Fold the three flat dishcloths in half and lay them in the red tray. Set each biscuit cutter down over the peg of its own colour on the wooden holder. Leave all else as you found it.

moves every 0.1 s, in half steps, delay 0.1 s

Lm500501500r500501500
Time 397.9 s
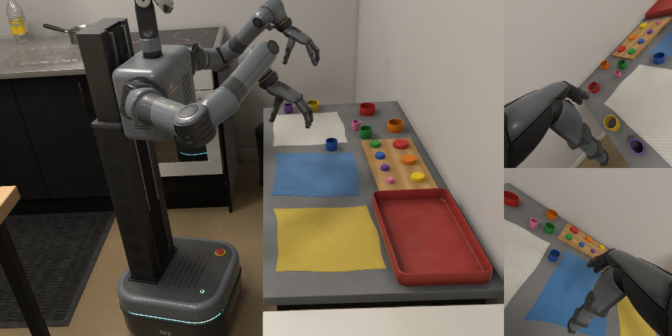C530 R520664605501600500597499475096t517487622i529606624m506607625r482607621e455630532 L537654711501600500403501525096t517513622i529394623m506393625r482393621e456663759

R503500506t500501500i500499500m500499500r500499500 L499502496t500497501i500502501
R507500515500498500500 L501506492500498500500t500493502i500504501m500502500r500504500
R514502526500496500500r500497500 L501510484500496500500t500499500i500501500m500501500
R522502537500496500500t500504501i500498501r500499500 L502516477500494500500t500487503i500507502m500506500r500505500
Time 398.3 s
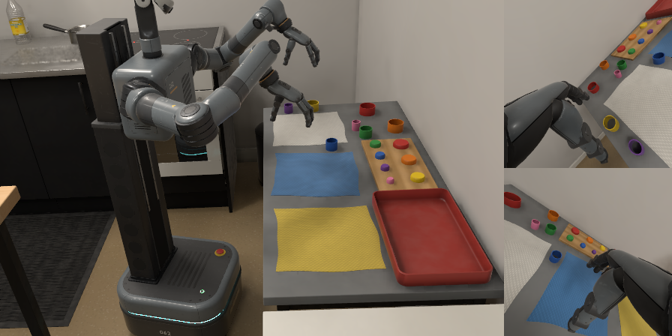C530 R522664608500600500597500476096t517488622i529605624m506606625r482605621e458631534 L537655709501600500403501524096t517508623i529397624m506395625r482397621e456663759

R526504548500494500500t500505502i499495501m500495500r500495500 L503522471500492500500t500497500i500504500m500503500r500502500
R529506556500492500500t500505501i499494501r500495500 L505526469500492500500m500505500r500504500
R530510558500490500500t500507501i499494500m500495500 L505530467500492500500t500499499i500503499m500505500r500505500
R530512558500490498500i500495500m500495500r500495500 L504532465500490500500t500498500i500504500m500506500r500505500
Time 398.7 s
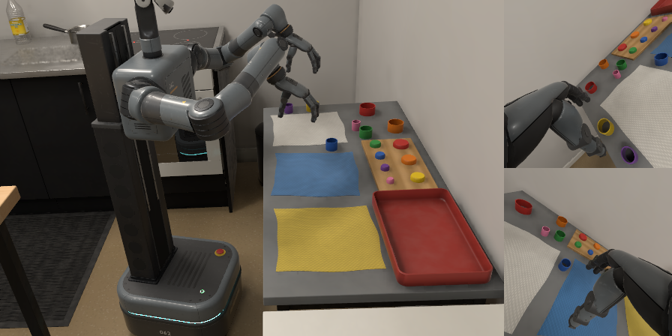C530 R528666619500600500598500482089t517494624i528598625m506602625r483600621e466631543 L538661702501600500402501518086t517504624i528402625m506400624r483401621e457662758

R527516552500492498500t500505500i500495500m500495500r500495500 L503532467500490500500t500495500i499506500m500505500r500505500
R524518549502492500500t500504500i499495500m500495500r500495500 L503534471500490500500t500495500i499506500m500506500r500505500
R524522545500492500500t500504500i500495500m500495500r500495500 L504536473500490500500i500505500m500505500r500505500
R521522541500490500500t500504500i500495500m500494500r500495500 L502536475500490500500t500495500i499506500m500505500r500505500
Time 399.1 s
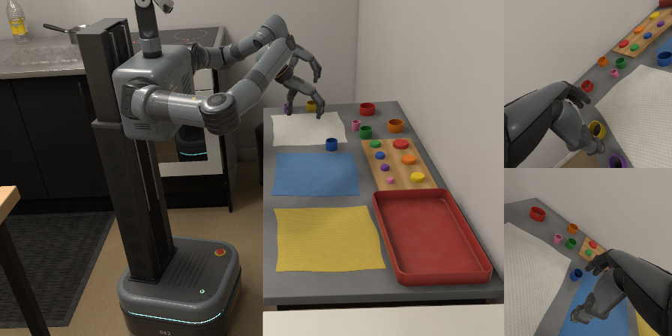C530 R534670630500600500599500488077t517500624i528592625m506596625r483594621e472632552 L539668695500600500401500510074t517498624i528409625m506407624r483407621e459661758

R516522538500490500500t500504500i500495500m500490500r500495500 L503536479500490500500t500495500i499506500m500505500r500505500
R513524532502492500500t500505500i500495500m500495500r500495500 L503538481500490500500i499505500m500505500r500505500
R511526529502492498500i500495500m500495500r500495500 L503538483500492500500t500496500i500505500m500505500r500505500
R508530525500492498500t499504500i500495500m500495500r500495500e507520515 L502540486t500496500m500505500r500505500
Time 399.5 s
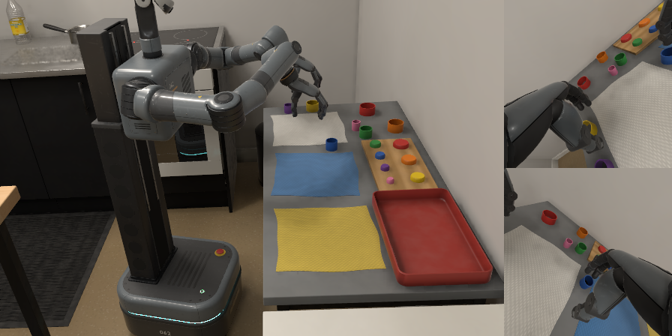C530 R537675637500600500600500495066t517505624i527586625m506588625r484588621e474634557 L539677691500600500400500503063t517494624i527415625m506413624r484413621e460662757

R508536521500496500500t499504500r500495500e504524513 L502542488t500496500m500505500r500504500
R505544519t500504500m500496500 L502542489t500495500i500504500m500502500
R502548514t500504500i500499500 L501538492t500485499i499509500m500504500
R501548508t501507500i500495500m500498500r500499500 L499536494t500497500i500502500m500501500
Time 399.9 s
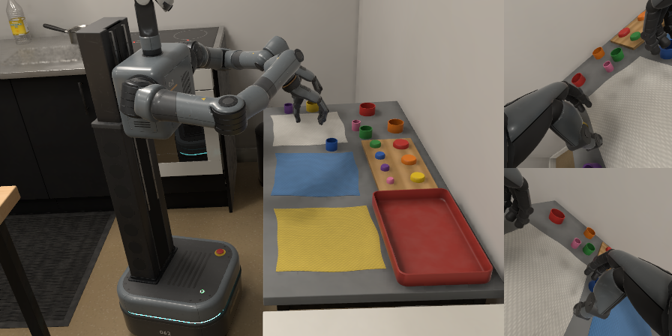C530 R539685642500600500600500497056t517510624i527583625m506583625r484583621e475639561 L540686689500600500400500503047t517484623i526423625m506418625r484417621e458663757

R501536506t500501500i500499500m500499500 L501528496t499502500i500497500
R501526504 L501520496m500499500
R500514502i500502500m500501500 L500510498
Rt500499500 Lt500502500
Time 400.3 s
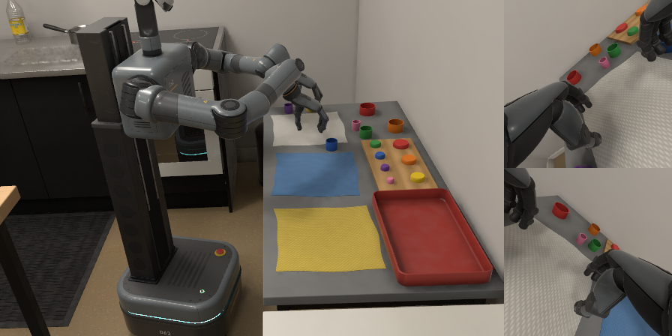C530 R539690642500600500600500497055t517511624i527582625m506582625r484583621e475642562 L540690688500600500400500503054t517488624i527418625m506418625r484417621e458665756

hold
L500500500
Le502508502
R500504500 L500506500
R500512500 L500512500
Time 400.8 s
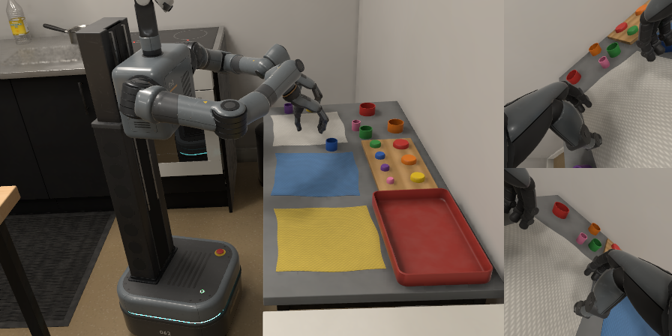C530 R539691642500600500600500497055t517511624i527582625m506583625r484583621e476643562 L540691688500600500400500503055t517489624i527418625m506418625r484417621e458666756

R500520500 L500518500
R498528498 L498526500
R500526500 L500526500
R500522500 L500524500
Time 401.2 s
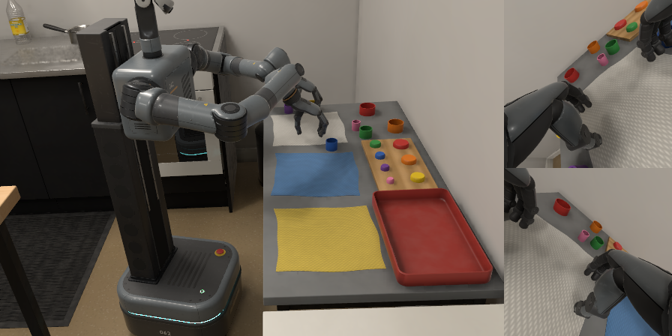C530 R539696642500600500600500497055t517511624i527582625m506583625r484583621e475645562 L540696688500600500400500503055t517489624i527418625m506418625r484417621e457668756

R500514500 L500516500498500500500
hold
hold
hold
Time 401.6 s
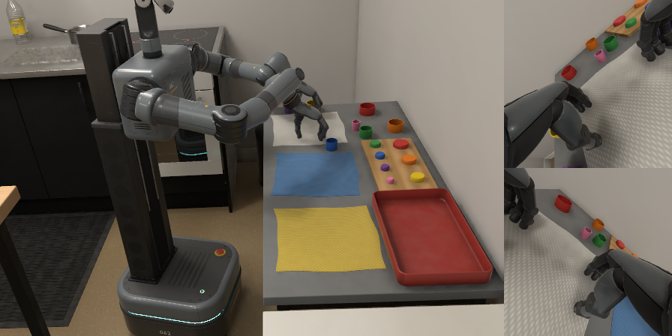C530 R539698642500600500600500497055t517511624i527582625m506583625r484583621e475645562 L540698688500600499400500503055t517489624i527418625m506418625r484417621e456668756

R500502500 L500502500
R500506500 L500504500
R498508500 L498506500
R498506500 L498506500
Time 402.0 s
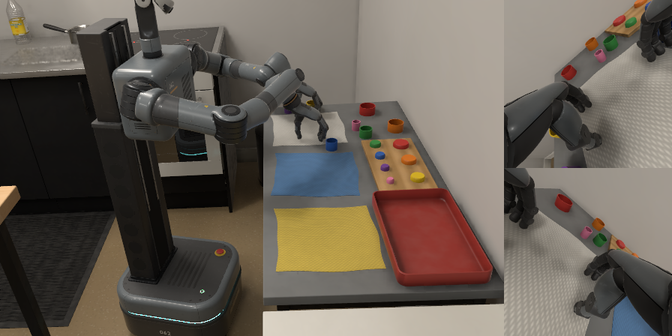C530 R539699642500600500600500497055t517511624i527582625m506583625r484583621e475646562 L540698688500600499400500503055t517489624i527418625m506418625r484417621e455669756

R500506500 L500506500
R500506500 L500508500
R500506500 L500508500
R500506500 L500506500
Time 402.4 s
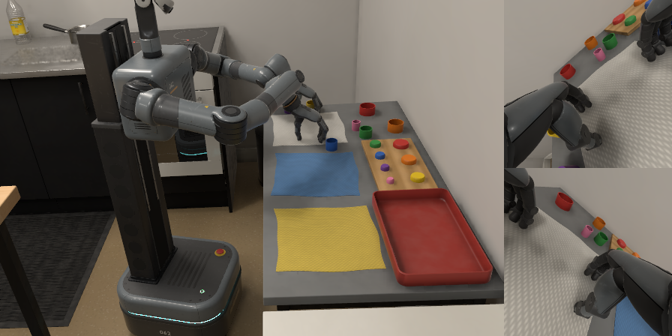C530 R539700642500600500600500497055t517511624i527582625m506583624r484583621e475646562 L540700688500600499400500503055t517489624i527418625m506418624r484417621e455669756

L500506500
R500506500 L500508500
Ri500501500 L500508500
L500508500
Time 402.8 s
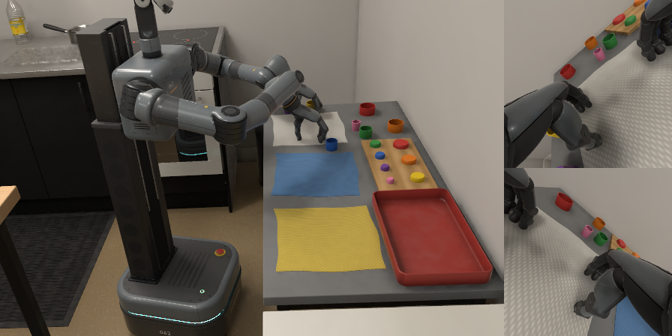C530 R539700642501600500600499497055t517511624i527582625m506583624r484583621e475646562 L540700688501600499400501503055t517489624i527418625m506418624r484417621e455669756

Li500499500
Rm500499500
Ri500500501 Lt500499500i500500501
R500508500t500505500i500497500r500495500 Lt500495500i500503500m500501500r501506500
Rt501515498i499492499m500496499r501494500 L500508500500500502500t501486499i499507500m500503500r501507500
R500508500500500500500t502528495i499484498m500492499 Lt502474496i499514498m500507499
Rt503540489i498477496m500488498r500496500 Lt504461490i498522496m500512498r500503500
R502506500t504536488i498478495m500487498r501494500 Lt504464487i498524494m500514497r500505500
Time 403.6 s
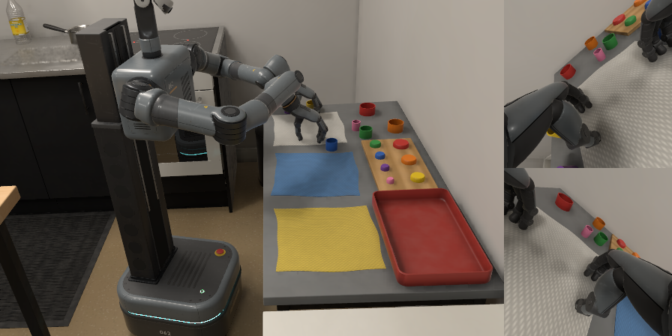C530 R539700642501600500600499497023t518534620i526572624m506576623r485577621e475647562 L540700688501600499400501503025t518466621i526426624m506424623r485424621e455669756

Rt502518494m500489499r501491500 Lt502481493i498519496m500511498r501508500
R498504500t500502500i499493499m500494500r501493500 Lt500497499i499509498m500506500
Rt498487506i500502501m500500501r500498500 L496504501t498514506i500496502m500500501r500502500
Rt497475508i501509503m500505502r500503500 Lt497526508i501489503m500495502r500497500
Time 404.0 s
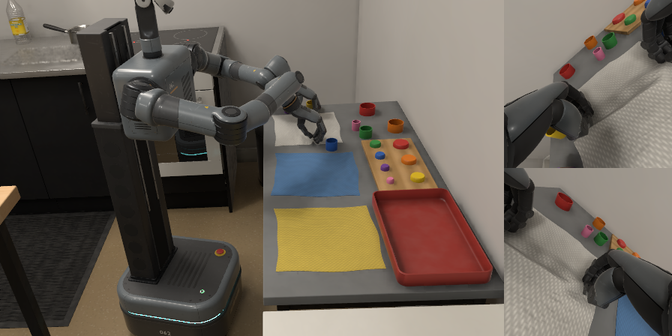C530 R539700642501600500600499496000t519547616i525561622m506567623r485569621e475647562 L540701688501600500400501503000t519452616i525440622m506433622r485431621e455670756

Rt498473508i501512503m500507502r500504500 Lt498528508i501487503m500494502r500496500
Rt499481504i501513503m500507502r500503500 Li501485503m500493503
Rt499488502i501513502m500506502 Lt499517503i501487502m500494502
Rt499489501i501510501 Lt498517503i501489502m500495502r500499500
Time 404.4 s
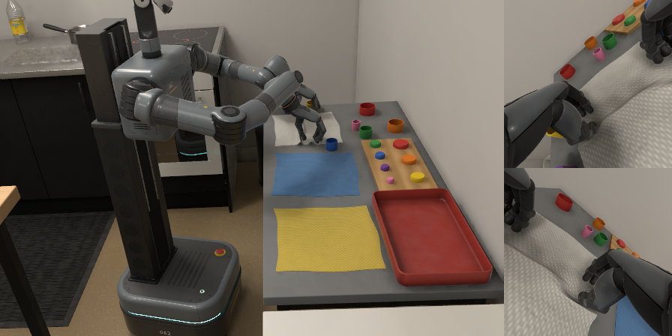C530 R539700642501600500600499497027t517527623i526569624m506572624r485573621e475646562 L540700688501600499400501503023t518469622i526431624m506429624r485427621e455669756

Rt499489501i501510501m500504501 Lt498518502i501490501
Rt500490501i501508500 Lt497518502
Rt500491501m500504501 Lt497518501m500496501
Ri500504500 Lt497517501
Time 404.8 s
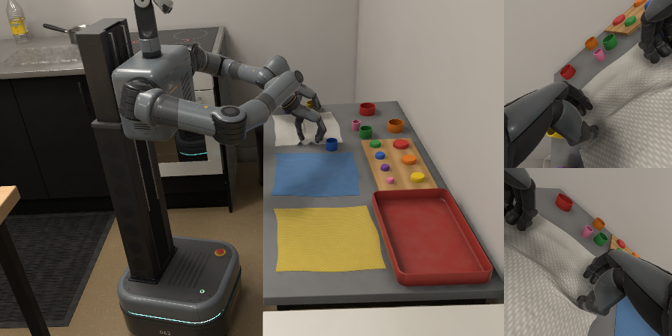C530 R539700642501600500600499496039t517521623i526578625m506574625r485573621e475646562 L540700688501600499400501503037t517478624i526422625m506427625r485426621e455669756

R500508500t499494501i500503500m500502501r500499500 Lt498511501i500496500m500498501r500501500
Rt499500500i500496500m500498500r500498500 L498508502t499500500i500504500m500501500r500502500
Rt500501500 Lt500497500m500502500
Ri500495500m500498500
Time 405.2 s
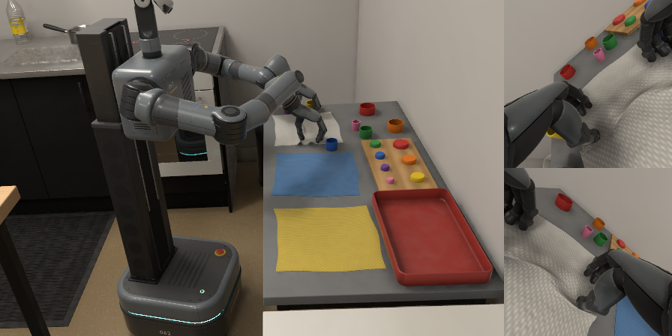C530 R539700642501600500600499496039t517521624i526579625m506573625r485572621e475646562 L540700688501600500400501503040t517481624i526421625m506427625r485427621e455669756

R500506500t500501500i500495500 L500510502500500500500i499506500r500501500
Ri499494500 L500508502t500499500i500503500m500501500r500501500
R500508500t501513498i499493499m500496499r500497500 Lt501488498i500506499m500504499r500504500
Rt502524494i499487497m500492498 Lt502478495i499511498m500508498r500504500
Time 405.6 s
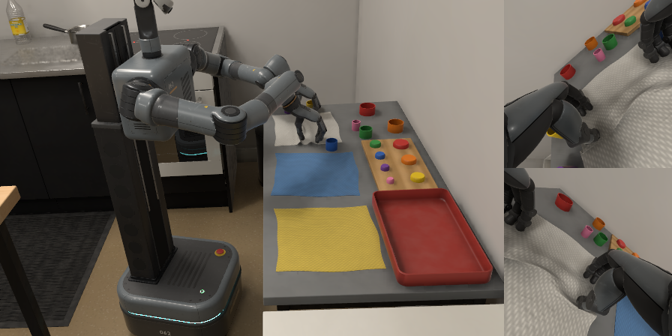C530 R539700642501600500600499497036t517521624i526574625m506573625r485571621e475646562 L540700688501600499400501503037t517480624i526426625m506427625r485429621e455669756

Rt502528492i499486497m500491498r500496500 Lt502475494i499512497
Rt503526491i499486496m500491498r500496500 L500508502t502475491i499515496m500510497r500503500
Rt501509497i499491498r500495500 L498508500t498513503i500500501m500498501r500499500
R498498500500500500500t499497502i500496499m500497500r500495500 L498498500500500500500
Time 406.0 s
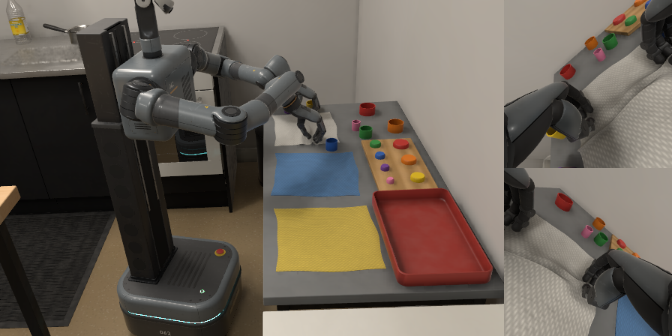C530 R540700642501600500600499497000t519548617i525563623m506563623r486567621e475647562 L540701688501600499400501503000t519453617i525436623m506437622r486433621e455670756

R500498500r500496500 Lt498521506i501493502m500494502
Rt500498502i500496500m500498501r500496500 Li500494502
Rt500501500m500498500 L502502500i500498500
Rt500503500i500497500m500497500r500497500
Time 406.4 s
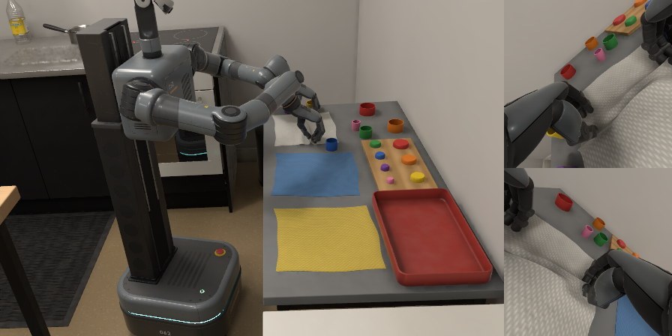C530 R539700642501600500600499497000t518544619i525560623m506561623r486561621e475646562 L540700688501600499400501503026t517474623i525432625m506432624r485431621e455669756

Rr500497500
Rt500498501i500499500m500499500
Rt500496502i500500501r500498500
Rt499495502
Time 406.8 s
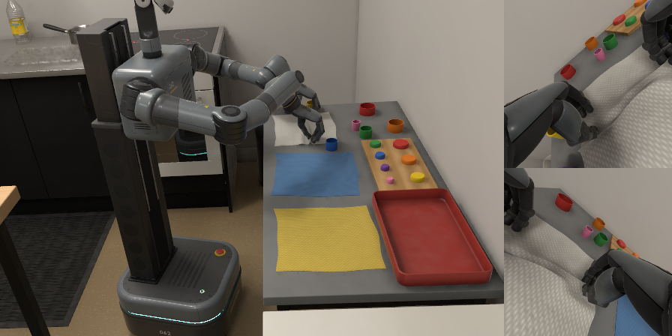C530 R539700642501600500600499497000t518543620i525559623m506559623r486558621e475646562 L540700688501600499400501503027t517475623i525432624m506431624r485431621e455669756

Rt499495502i500502501m500500501 Li500498501
Rt499496502r500499500
Rt500496501
Rt500491502i500504501m500504501r499507500
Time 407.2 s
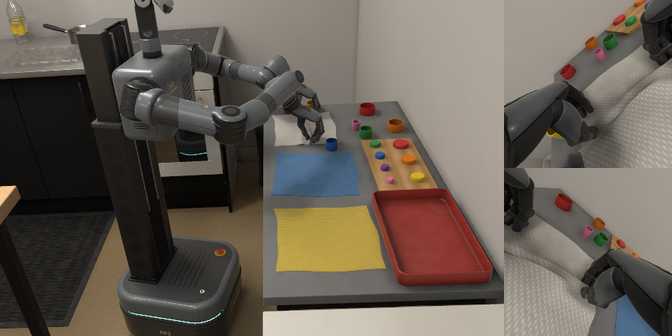C530 R539700642501600500600499497006t517537622i525560624m506559624r487557621e475646562 L540700688501600499400501503027t517475623i525432625m506431624r485431621e455669756

Rt500487501i501510501m500511501r499509499
Rt500487501i501511501m500513501r499509500 Li500497500
Rt500489500i501510500m500512500r499507500
Rt500492500
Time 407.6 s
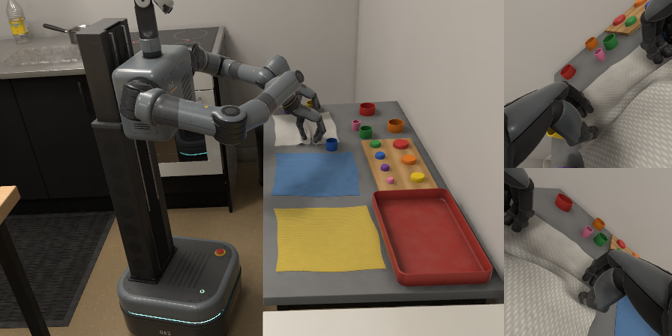C530 R539700642501600500600499497030t517525623i526571625m506571624r486567621e475646562 L540700688501600499400501503027t517475623i526431625m506431624r485431621e455669756

Rt500494500
Ri500501500
R500502500m500500501
R500500500i500499500m500499500 L502500500
R500496500t499499501i500498500m500498500 L502496500
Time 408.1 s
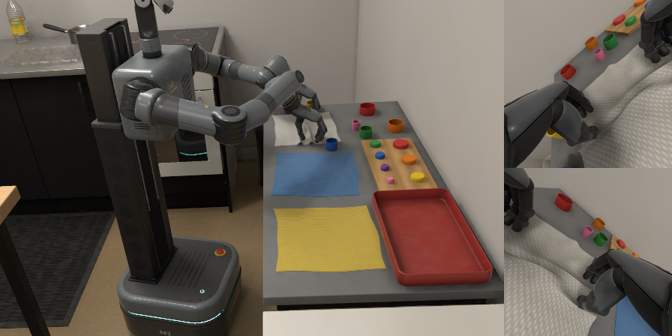C530 R539700642501600500600499496035t517522623i526572625m506573625r485569621e475646562 L540700688501600499400501503028t517475623i526431625m506431624r485431621e455669756

R500492500t499501501i500497500 L500490500
R500488500t500503500m500497500 L500486500i500501500
R500486500t500504500i500498500m500497500 L500486500
R500488500500500498500 L500486500502500498500i500502500
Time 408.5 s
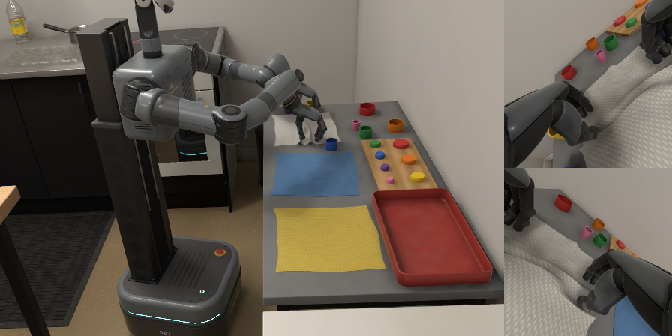C530 R539698642501600500600499497031t517523624i526569624m506571624r485569621e475645562 L540698688501600499400501503028t517475623i526430625m506431624r485431621e455669756

R500488500t500499500i500502500m500501500r500502500 L500484498t500503500i500498500m500497500r500497500
R498486498 L498484498
R498484498t500495500i501505500m500505500r500505500 L494484499t500506500i500495500m500494500r499494500
R498486498t500496500 L492486499i500496500
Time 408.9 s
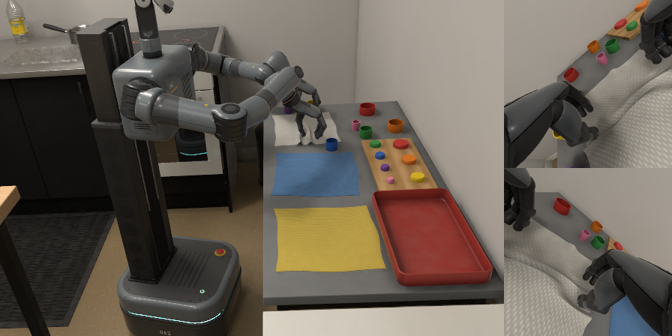C530 R539695642502600500600498497032t517523624i526571625m506571624r485571621e475644561 L540695688502600500400502503032t517478623i526429625m506429624r485429621e456668756

R496488501t500495500i500504500m500505500r500505500 L492490499t500505500i500496500m500496500r500495500
R496490501t500494500i501505500m500505500r499506500 L492494501t500507500i501494500m500494500r499494500
R494496499t500496500r500504500 L490498502t500504500i500496500m500496500r500496500
R492504499t500492500i501508500m500508500r499508500 L486502500t500508500i501492500m500492500r499492500
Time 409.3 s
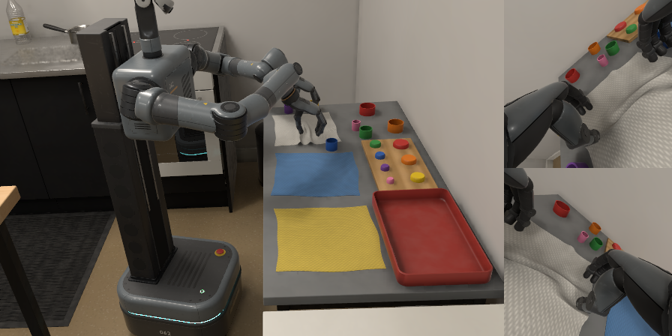C530 R538693642502600500600498497045t517516624i526577625m506577624r485578621e475643561 L538693688502600500400502503047t516485623i526422625m506421624r485421621e455668757

R494510499t500488500i501512500m500512500r499512500 L488506500t500503500i500497500m500497500r500497500
R496510501t500486500i501513500m500513500r499513500 L494508499t500508500i501493500m500493500r499493500
R498510500t500490500 L498510498t500510500i501490500m500490500r499490500
R500510500 L500512500r499491500
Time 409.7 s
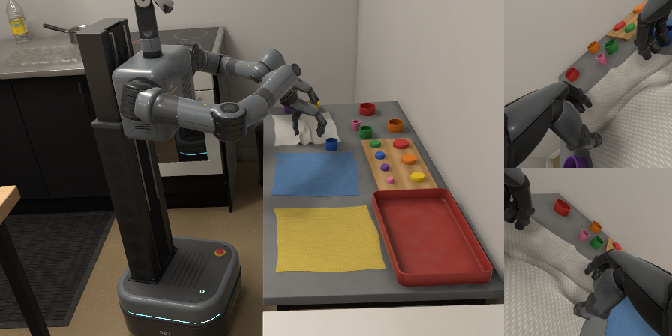C530 R537694642502600500600498497069t516504624i527589625m506589624r484590621e475644561 L536694688502600500400502503058t516491624i527416625m506416624r484416621e453668757

R500510500 L500512500
R500510500 L500510500
R500508500 L500508500
R500506500 L500508500
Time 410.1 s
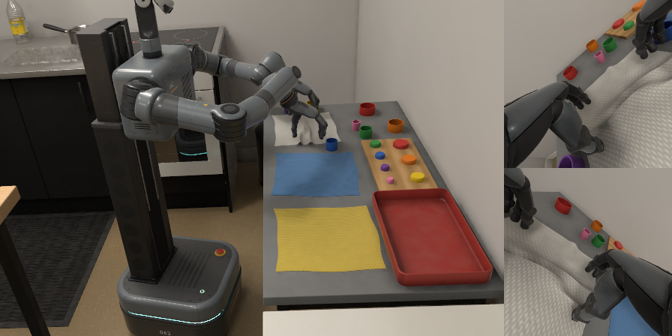C530 R537697642502600500600498497074t516501624i528591625m506592624r483592621e475644561 L536697688502600500400502503073t516498623i528408625m506408624r483408621e453669757

R500506500 L500506500
L498506500
R500502500
hold
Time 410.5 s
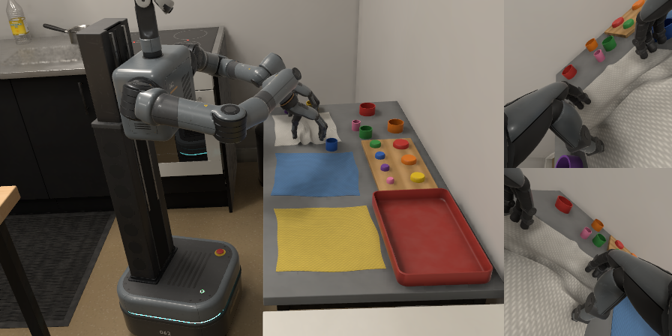C530 R538698642502600500600498497074t516501624i528591625m506592624r483592621e475645561 L536698688502600500400502503074t516498623i528408625m506408624r483408621e452669757

hold
R500502500 L500502500
R500504500 L500504500
R498506500 L500506500
R500506500 L500506500
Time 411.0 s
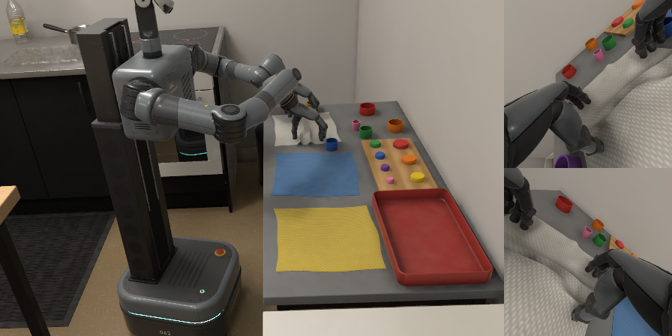C530 R538698642502600500600498497074t516501624i528591625m506592624r483592621e475645561 L536699688502600500400502503074t516498623i528408625m506408624r483408621e452669757

R500506500 L500506500
R500508498 L500506500
R500508498 L500506500
R500506500 L500506500
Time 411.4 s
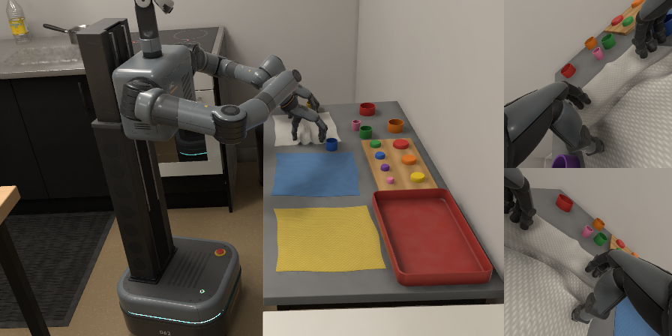C530 R538700642502600500600498497074t516501624i528591625m506592624r483592621e475646561 L536700688502600500400502503074t516498623i528408625m506408624r483408621e452670757

R500508500 L500506500
L500508500
hold
Rt501501499
Lt501501501
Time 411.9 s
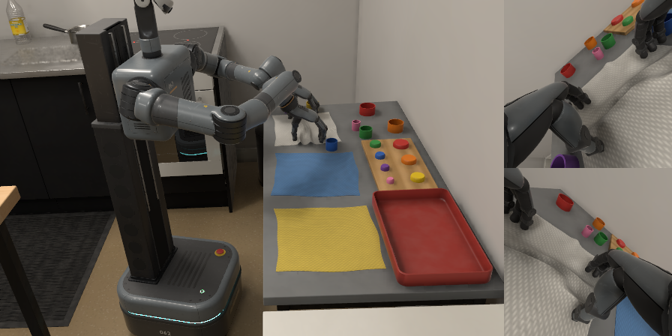C530 R537700642502600500600498497074t516501624i528591625m506592624r483592621e475646561 L536700688502600500400502503073t516498623i528408625m506408624r483408621e452670757

hold
Rt501501500m500500501 Lt501501500
Rt501508500i499494500m500495500r500495500 Lt501498500i500504500m500505501r500505500
L500508500500500502500
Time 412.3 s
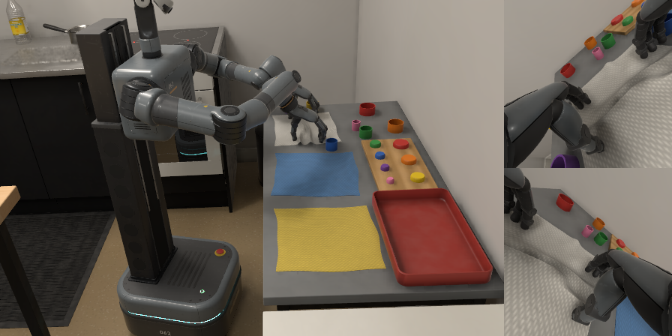C530 R537700642502600500600498497074t516502623i528591625m506592624r483591621e475646561 L536700688502600500400502503073t516498624i528409625m506408624r483409621e452670757

Rt500508501m500495500 Lt500497500i500504500m500505500
Rt500502501i499495500m500495500r500495500 Lt500496500i500504500r500505500
Ri499495500m500495500r500495500 Li500504500m500501500r500505500
Ri500495500m500495500r500495500 Lt500496500i500504500r500505500
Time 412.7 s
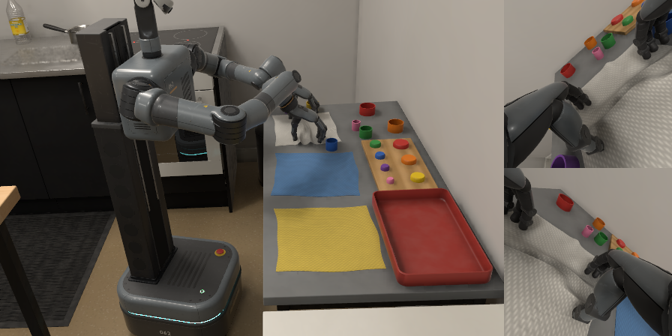C530 R537700643502600500600498497066t516503623i527582625m506588624r484584621e475646561 L536700688502600500400502503069t516497624i527414625m506409624r484416621e452670757

Rt500501500i500495500m500495500r500495500 Li500504500r500505500
Ri500495500m500495500r500495500 Lt500495500i500505500r500505500
Ri500495500r500495500 Lr500505500
Ri500495500m500495500r500495500 Li500505500r500505500
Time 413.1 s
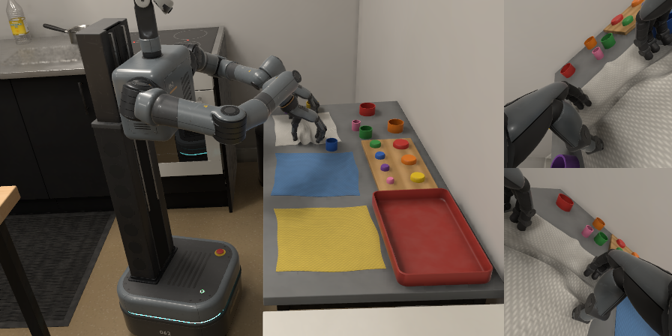C530 R538700643502600500600498497063t516502623i526579625m506584624r485579621e475646561 L536700688502600500400502503066t516495624i527415625m506409624r485421621e452670757

Ri500495500m500495500r500495500 Lt501495500r500505500
Ri500495500m500495500r500495500 Li500505500r500505500
Rm500495500r500495500 Lt501495500r500505500
Ri500495500m500495500r500495500 Lt500495500r500505500
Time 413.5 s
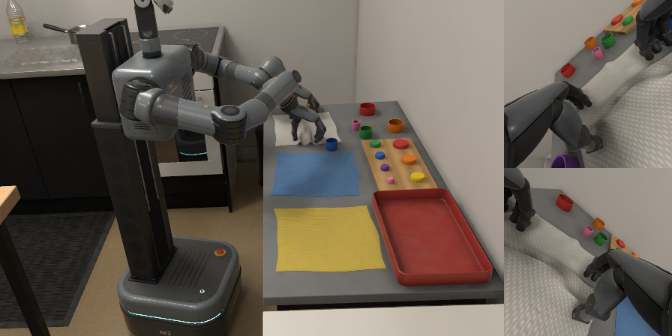C530 R538700643502600500600498496060t516502623i526577625m506579624r485572621e475646561 L536700688502600500400502503064t516493624i527417625m506409624r485428621e452670757

Ri499494500m500495500r500495500 Lt500494500r500505500
R500510498m500495500r500495500 Lr500505500
Ri500499499m500495500r500495500 Li500500499r500505500
R498508498m500495500r500495500 Lt500494500r500505500
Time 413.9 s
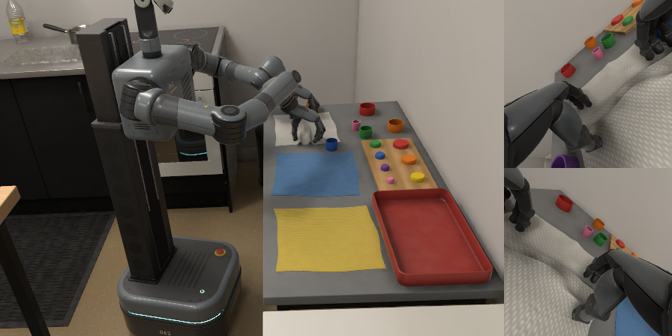C530 R538700643503600500600497497057t516502623i526577625m506574624r486567621e475646561 L536700688502600500400502503062t516491624i527417625m506409624r486433621e452670757

Rm500495500r500495500 Li500499500r500505500
Rr500495500 Lm500501500r500505500
Rt501509500i500498500m500498499r499506500 Lt501494500r500505500
R500510500t501526498i499489498m500494498 Lr500505500
